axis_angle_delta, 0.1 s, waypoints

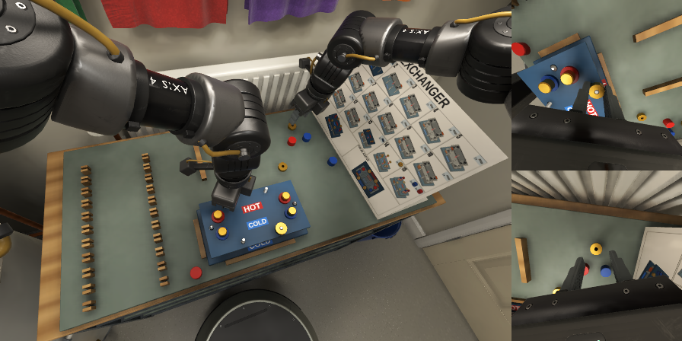R 674 -276 85, 16 6 -98, 34 -94 0, 46. L 471 0 103, 0 0 -100, 81 -58 0, 25. Base. Camera 267 73 638, 42 -25 -87, -32 -94 12

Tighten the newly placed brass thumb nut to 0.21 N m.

right position: 0.0 0.0 0.0
left position: 0.0 0.0 0.0; rotation: 0.00 0.00 -1.00 29.4; gripper: 0.0
base: 0.0 0.0 0.0
